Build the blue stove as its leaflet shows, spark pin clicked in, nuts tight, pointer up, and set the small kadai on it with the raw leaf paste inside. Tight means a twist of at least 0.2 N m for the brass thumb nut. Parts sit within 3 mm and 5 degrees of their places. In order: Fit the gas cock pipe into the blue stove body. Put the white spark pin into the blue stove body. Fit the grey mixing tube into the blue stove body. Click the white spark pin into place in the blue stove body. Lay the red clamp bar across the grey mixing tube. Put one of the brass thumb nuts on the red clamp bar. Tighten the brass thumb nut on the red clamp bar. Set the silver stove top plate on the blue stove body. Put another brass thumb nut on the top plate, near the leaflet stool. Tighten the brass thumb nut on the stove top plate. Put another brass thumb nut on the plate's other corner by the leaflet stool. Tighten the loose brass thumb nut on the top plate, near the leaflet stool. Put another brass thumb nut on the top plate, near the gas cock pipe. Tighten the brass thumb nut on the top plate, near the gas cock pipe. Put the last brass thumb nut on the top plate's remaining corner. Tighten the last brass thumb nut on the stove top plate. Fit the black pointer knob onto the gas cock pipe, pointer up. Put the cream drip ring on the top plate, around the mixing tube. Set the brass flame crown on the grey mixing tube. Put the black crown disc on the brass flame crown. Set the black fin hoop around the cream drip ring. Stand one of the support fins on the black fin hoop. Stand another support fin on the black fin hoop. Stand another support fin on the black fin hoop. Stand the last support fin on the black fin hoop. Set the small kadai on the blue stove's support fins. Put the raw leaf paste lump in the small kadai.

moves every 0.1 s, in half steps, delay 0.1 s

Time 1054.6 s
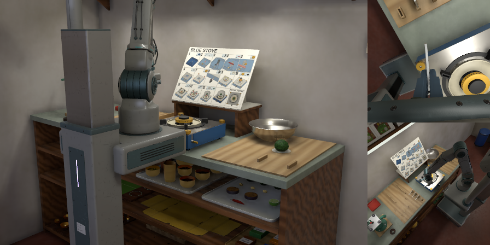C513 R462585699501600499589500546003e465463638

R606490433501532501500
R606502433501532501500
R605518434500532500500
R598528438501530499500
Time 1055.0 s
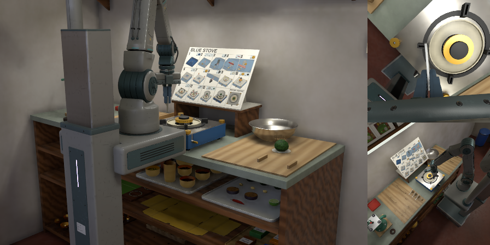C513 R484583685500600501597500525003e469460627

R573534453501522499500
R546534469500514500500
R521522487500508500500
R507508496
